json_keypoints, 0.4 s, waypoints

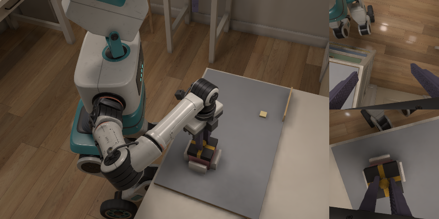R 370 -286 114, 0 -1 -100, 69 72 0, 23. L 355 305 270, 0 0 -100, 0 100 0, 128. Base. Camera 331 -881 1064, -8 61 -79, 100 4 -7
{"right": {"points": [369.6, -285.7, 234.2, 355.0, -302.0, 114.2, 384.7, -270.8, 114.1]}, "left": {"points": [355.3, 304.8, 390.4, 355.3, 378.7, 270.4, 355.5, 230.7, 270.5]}, "base": [0.0, 0.0, 0.000]}

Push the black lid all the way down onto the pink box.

{"right": {"points": [369.7, -286.1, 223.4, 356.2, -301.1, 103.5, 383.5, -272.3, 103.4]}, "left": {"points": [355.4, 304.7, 390.4, 355.3, 378.7, 270.4, 355.6, 230.7, 270.4]}, "base": [-0.1, 0.0, 0.000]}
